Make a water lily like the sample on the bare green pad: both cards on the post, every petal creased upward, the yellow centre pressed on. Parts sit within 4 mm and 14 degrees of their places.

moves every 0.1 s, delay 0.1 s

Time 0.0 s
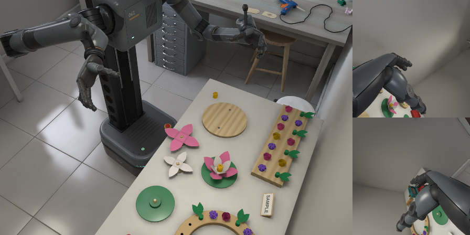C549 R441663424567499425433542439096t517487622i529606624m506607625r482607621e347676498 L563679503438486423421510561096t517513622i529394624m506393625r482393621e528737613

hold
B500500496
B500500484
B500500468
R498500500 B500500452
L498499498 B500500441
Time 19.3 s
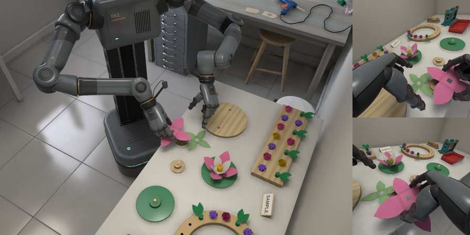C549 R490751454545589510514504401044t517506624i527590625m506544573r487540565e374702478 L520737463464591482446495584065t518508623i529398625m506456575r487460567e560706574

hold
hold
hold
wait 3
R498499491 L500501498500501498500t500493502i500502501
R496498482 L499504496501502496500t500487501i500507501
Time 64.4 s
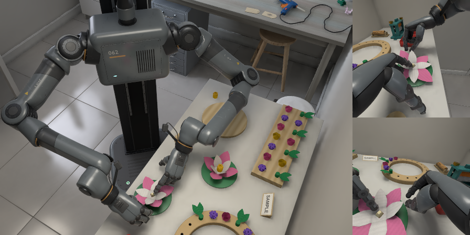C549 R470754370546587518560485421000t517536623i524556625m506544575r487540567e360703434 L483757403450587502503500600071t516513622i529395624m506456575r487460566e566717495

R487503506498512496500 L500507500
R489503505498510497500 L500505500
R493502506498508498500e494516516
R500501510e496511511
R507496514
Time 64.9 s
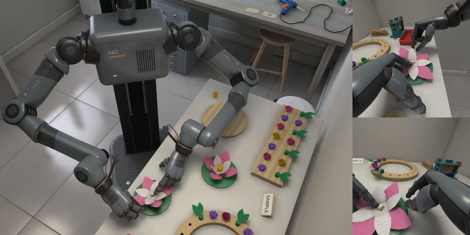C549 R465755374553585506543479412000t517536623i524556625m506544575r487540567e355713444 L483759403450586500503501600071t516513622i529394623m506456575r487460566e566718495

R511489519 Li500502501
R514487521
R516492523
R515497519
R509499510
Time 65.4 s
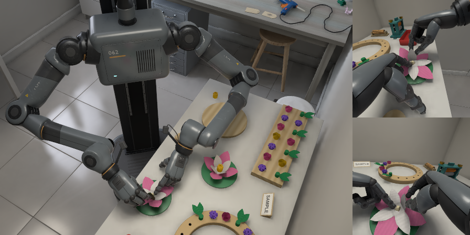C549 R471751385553585505543479412000t516535624i524556625m506544575r487540567e356718447 L483759403450586500503501600071t516513622i529394624m506456575r487460566e566718495

R504501503t501502500
Rt502503500
R501501500
Rt502504499
R498501495501502500500t502504499
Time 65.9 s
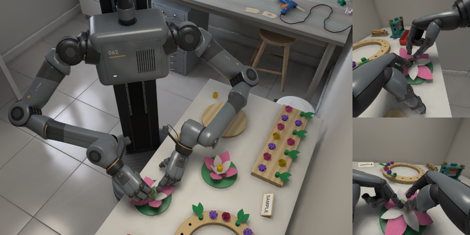C549 R473750387553585505543479412000t516535624i524556625m506544575r487540567e357719447 L483759403450586500503501600071t516513622i529394624m506456575r487460566e566718495

R492501486503505501500t502504499 Li500502501
R486502476504509501500t501505499
R482503469505513501500
R480505474506514501500t500503499 Li500503501
R476505490506515501500t499501499
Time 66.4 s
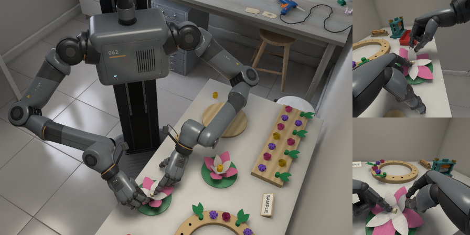C549 R467751377552585503529486405000t518539623i524556625m506544575r487540567e357719446 L483759403450586500503501600071t516513622i529394624m506456575r487460566e566718495

R474507504506517501500t499498500
R474507508506517501500e490506517
R476507507506515502500
R480507505506513502500 Li500503501
R486505504504509501500
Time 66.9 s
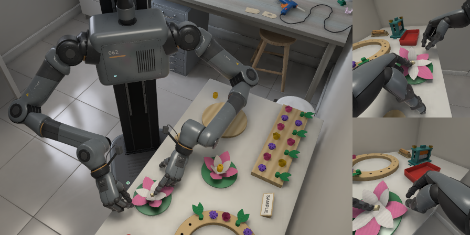C549 R453754378550586498501497400000t517537623i524556625m506544575r487540567e353722454 L483759403450586500503501600071t516513622i529394623m506456575r487460566e566718495

Li500503501
R499501500500501500500t500499500
Li500504501
hold
hold
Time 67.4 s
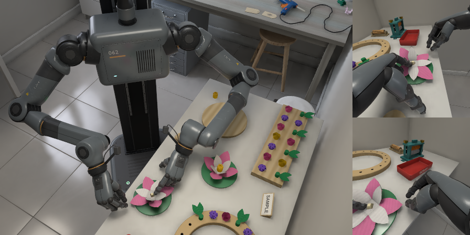C549 R450755379550587497494499400000t517537623i524556625m506544575r487540567e352722455 L483759403450586500503502600071t516513622i529394623m506456575r487460566e566718495

R502513496500496500500
R505524493500493500500
R506518497501495500500 Li499505501
R507506504500498500500 Li499506502
R507500508 Li499507502
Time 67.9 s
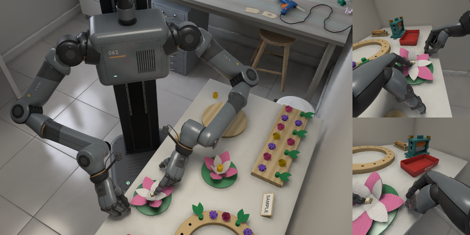C549 R453762378550587501502500400000t517536623i524556625m506544575r487540567e354724455 L483759403450586500503502600071t516513622i529395623m506456575r487460566e566718495

R508497508500500500500 Li499508502
R509489507 Li499510503
R511481506 Li499511503
R514479506e505496490 L500504501502501499500i499511503
R518480507 Li499512503
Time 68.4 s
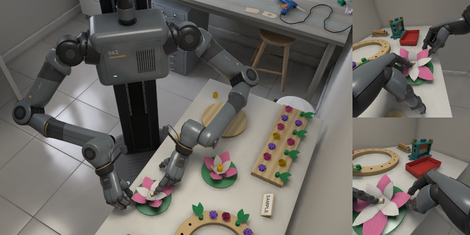C549 R459755382550586500502500400000t517536623i524556625m506544575r487540567e356724453 L483758403450586500503502600070t516513622i529397624m506456575r487460566e566718495

R520485507t500500501
R520491507 Li499512502
R514496505
R505498502
R494502499500503500500t502499500 Li499511503
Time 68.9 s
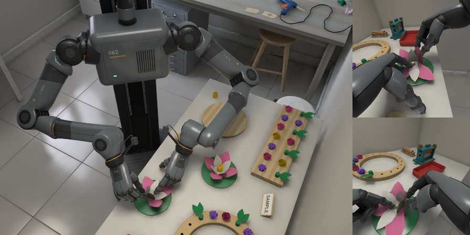C549 R466750385550587500502500400000t515537624i524556625m506544575r487540567e361725449 L483758402450586500503502600068t516513622i529399625m506456575r487460566e566718495

R483505496500508500500
R473507493500511500500 Li499511502
R470508494500513500500e488501514
R482507506500515500500 Li499510502
R496505519500516500500
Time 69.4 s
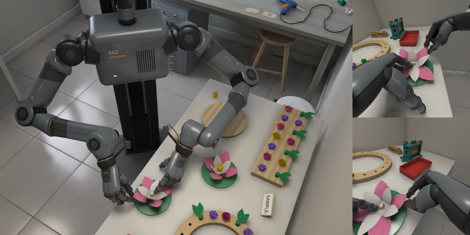C549 R455753384549587490480500402000t517536624i524556625m506544575r487540567e357727456 L483758402450586500503502600068t516513622i528400625m506456575r487460566e566718495

R504505525500516500500 Li499510502
R505505526500515500500
R504504523500514500500 Li499511502
R505503519500511500500e514511504
R510501509501506500500
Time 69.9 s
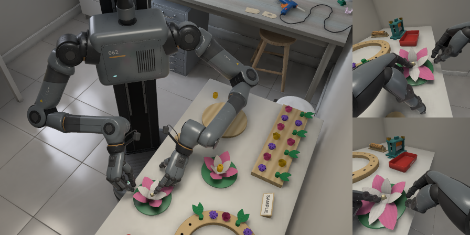C549 R456755396545586477455499411000t517536624i524556625m506544575r487540567e365736462 L483758403450586500503502600068t516513622i528400625m506456575r487460566e566718495

R515498498 L500506502
R521492491
R525488489
R528491488500500500500
R526497488
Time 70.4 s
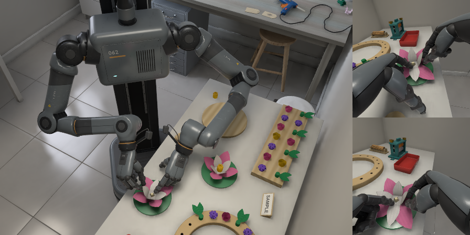C549 R468751393544587477453500412000t517536624i524556625m506544575r487540567e378738455 L483758403450586499503503600067t516513622i528401625m506456575r487460566e566718495

R517500491
R507501495e505497494
hold
hold
hold
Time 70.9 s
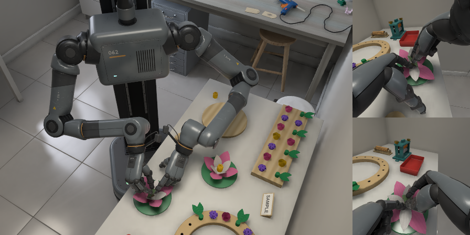C549 R473751390544587476453500412000t517536624i524556625m506544575r487540567e382737452 L483758403450586499503503600067t516513622i528402625m506456575r487460566e566718495

R499500500
R490500503
R479500505 L500505502
R470500508 L500498502
R467499510 L500489501
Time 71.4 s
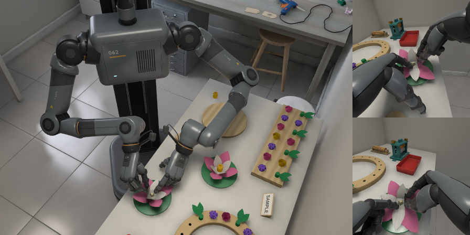C549 R465751393544586476453500412000t517536624i524556625m506544575r487540567e374738456 L483758403450587500503502600066t516513622i528404626m506456575r487460566e566717495

R475490507e478495508 L500480500
R488481504e490494498 L500475500i501491499
R496486501 L501485500i501486497
L500495500i501488497
R500500500
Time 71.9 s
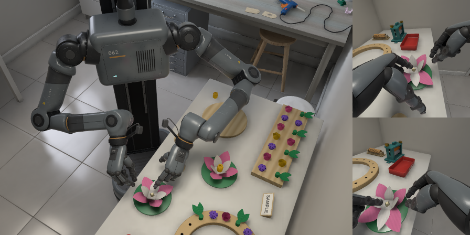C549 R457746394544586476453500412000t517536624i524556625m506544575r487540567e368736458 L483750403450587502503500600068t516512622i529399625m506456575r487460566e567714493

hold
Rt499498500i500503500 L500500500t501498501i500503501
R501499497500496501500t500492500i501508500 L502499499500499500500t500496501i499505501
R502499495499492502500t500487500i501513500 L503499498
R500498493499488503500t500484500i502516500 L503499497500498500500t500494501i500505500
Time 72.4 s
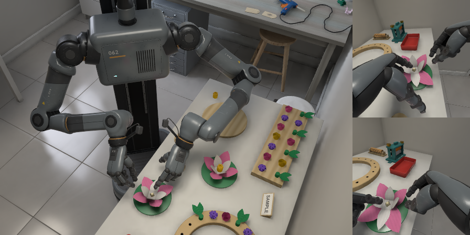C549 R458746394544587479459499409008t517529624i525563625m506544575r487540567e367735457 L483749403450587501503500600065t517510623i528401625m506456575r487460566e567714493

R499497493499485503500t500483500i502517500 L503498496500498500500t500495501i500504500
R499497494499483503500t500482500i502518500 L503498496500498500500i500504500
R499497495499483504500t500482500i502518500 L505498495500497500500i500504500
R498497496499483504500t500482500i502517500e483483494 L506497494500496500500i500504500
R498497496499483503500t500482499i502516500e483482495 L506497494500497500500i500504500
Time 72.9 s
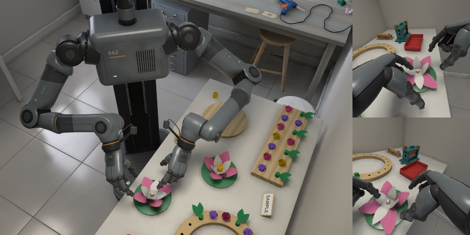C549 R457745391543590491489495401050t517502624i528592625m506544575r487540567e359727454 L486748400450587499497500600055t517504624i528408625m506456575r487460566e567714493

R498497495498483503500t500485498i501514499e485482495 L506497494500497500500t500498499i500504500
R499497495498482504500e487483494 L507497493500496500500t500497500i500504500
R499498496499482504500e489483494 L508497492500495500500t500496500i500504500
R499498496499483504500e491482493 L507497492500495500500t500496500i500504500
R499498496499483504500 L506497492500496500500t500496500i500504500
